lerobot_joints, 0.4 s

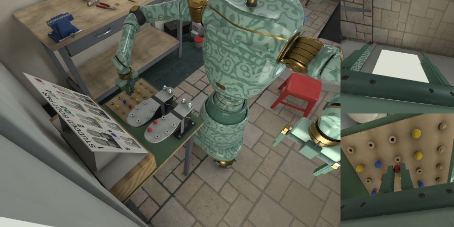R joints 81 58 -84 99 107 -97 -22, 498 -326 56, 0 0 -100, -100 -5 0, 14. L joints 151 77 -122 111 153 -129 80, 407 411 307, 0 0 -100, 0 100 0, 110. Torso joints 268. Base. Camera 804 332 830, -38 -43 -82, -73 69 -2
{"right_j1.pos": 80.7, "right_j2.pos": 58.0, "right_j3.pos": -84.3, "right_j4.pos": 98.8, "right_j5.pos": 107.1, "right_j6.pos": -96.5, "right_j7.pos": -22.3, "right_grip.pos": 13, "left_j1.pos": 151.4, "left_j2.pos": 76.9, "left_j3.pos": -121.8, "left_j4.pos": 111.2, "left_j5.pos": 152.9, "left_j6.pos": -129.3, "left_j7.pos": 79.6, "left_grip.pos": 100, "t1.pos": 268.4, "forward.pos": 0.0, "left.pos": 0.0, "turn_left.pos": 0.0}

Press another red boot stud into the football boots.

{"right_j1.pos": 91.7, "right_j2.pos": 51.5, "right_j3.pos": -84.8, "right_j4.pos": 100.4, "right_j5.pos": 119.2, "right_j6.pos": -108.6, "right_j7.pos": -9.4, "right_grip.pos": 0, "left_j1.pos": 151.4, "left_j2.pos": 76.9, "left_j3.pos": -121.8, "left_j4.pos": 111.2, "left_j5.pos": 152.9, "left_j6.pos": -129.3, "left_j7.pos": 79.7, "left_grip.pos": 100, "t1.pos": 268.4, "forward.pos": 0.0, "left.pos": 0.0, "turn_left.pos": 0.0}
